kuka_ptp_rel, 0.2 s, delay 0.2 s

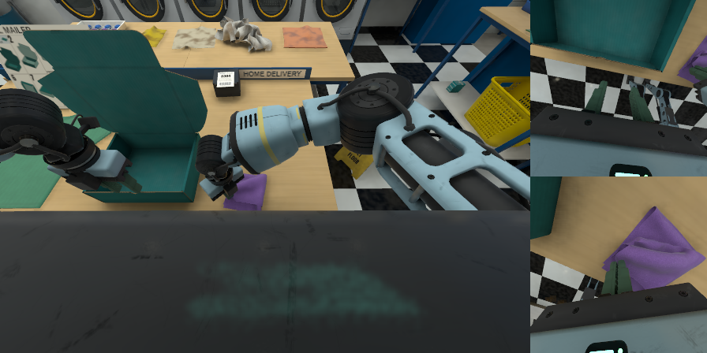R joints 103 -10 -113 84 -92 67 51, 367 116 34, 0 1 -100, 68 -73 0, 2. L joints 121 79 -109 135 -92 85 -126, 325 341 170, 0 1 -100, -2 -100 -1, 41. Torso joints 476. Base. Head 0 60. Camera 132 0 560, 50 0 -87, 0 -100 0

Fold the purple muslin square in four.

R: PTP_REL {A1 -0.36, A2 -0.33, A3 -0.25, A4 -0.14, A5 -0.30, A6 -0.20, A7 0.34}
R: GRIP(0.0)
